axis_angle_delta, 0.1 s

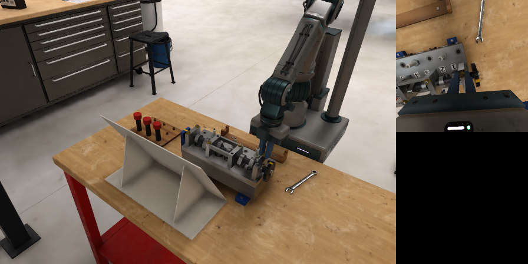R 480 100 172, 1 0 -100, 12 99 0, 12. Base. Camera 1190 403 783, -63 -52 -58, -64 77 0

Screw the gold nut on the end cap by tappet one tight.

position: -0.2 -0.1 0.1; rotation: 0.00 0.00 -1.00 29.0; gripper: 0.0
base: 0.0 0.0 0.0
